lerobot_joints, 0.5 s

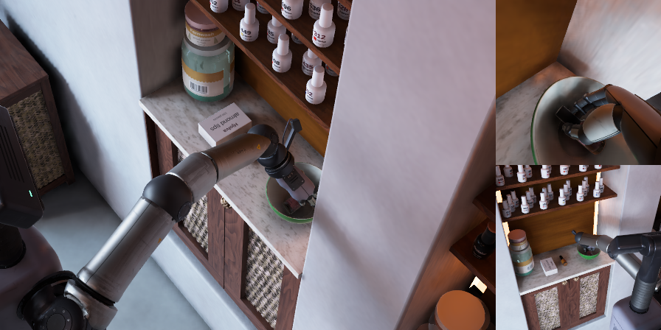R joints 113 -14 -1 48 -35 -60 127, 673 -122 35, 32 8 -94, 1 -100 -8, 13, tips 13 25 104, 19 50 105, 6 50 105, -8 34 53. Torso joints 781. Camera -75 -774 1587, 37 42 -83, 78 -63 3
{"j1.pos": 113.0, "j2.pos": -14.4, "j3.pos": -0.7, "j4.pos": 48.5, "j5.pos": -34.8, "j6.pos": -59.7, "j7.pos": 126.6, "grip.pos": 16, "thumb_x.pos": 12.8, "thumb_y.pos": 24.7, "thumb_z.pos": 104.2, "index_x.pos": 19.3, "index_y.pos": 50.0, "index_z.pos": 104.8, "middle_x.pos": 5.8, "middle_y.pos": 50.0, "middle_z.pos": 104.7, "ring_x.pos": -8.5, "ring_y.pos": 33.8, "ring_z.pos": 52.7, "t1.pos": 781.2}

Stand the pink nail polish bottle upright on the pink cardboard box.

{"j1.pos": 123.9, "j2.pos": -6.0, "j3.pos": 8.2, "j4.pos": 56.6, "j5.pos": -30.5, "j6.pos": -50.0, "j7.pos": 113.9, "grip.pos": 0, "thumb_x.pos": 14.0, "thumb_y.pos": 40.9, "thumb_z.pos": 99.3, "index_x.pos": 18.8, "index_y.pos": 41.2, "index_z.pos": 102.1, "middle_x.pos": 4.8, "middle_y.pos": 41.8, "middle_z.pos": 101.0, "ring_x.pos": -8.5, "ring_y.pos": 34.3, "ring_z.pos": 49.2, "t1.pos": 781.2}
